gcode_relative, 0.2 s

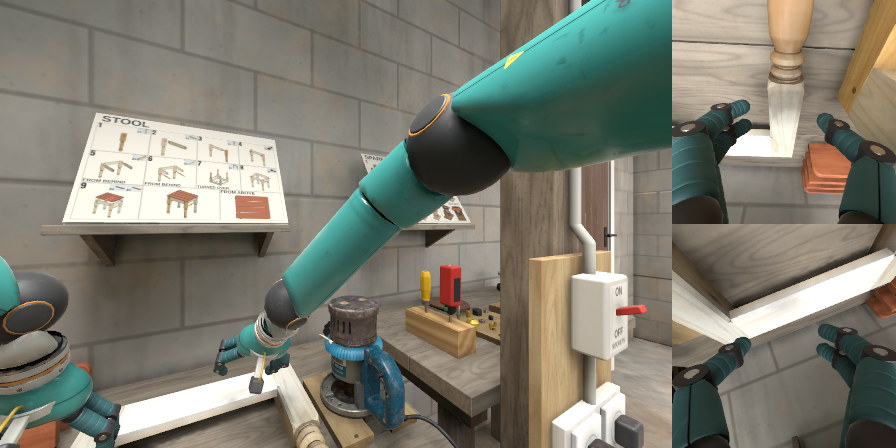R 715 -70 818, 67 20 -71, 5 95 31, 71, tips 0 -45 146, 12 44 146, -12 44 147. L 628 172 792, 28 2 -96, -5 100 0, 71, tips 0 45 145, 12 -44 147, -12 -43 147. Base. Head -23 0. Camera 191 -36 1102, 92 -40 0, -40 -92 0

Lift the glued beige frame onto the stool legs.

T1 G91 G1 X-1.5 Y-23.5 Z-4.7 A-5.3 B1.4 C-1.8 S71.8
T2 G91 G1 X0.0 Y0.0 Z0.0 A0.0 B0.0 C0.0 S71.6
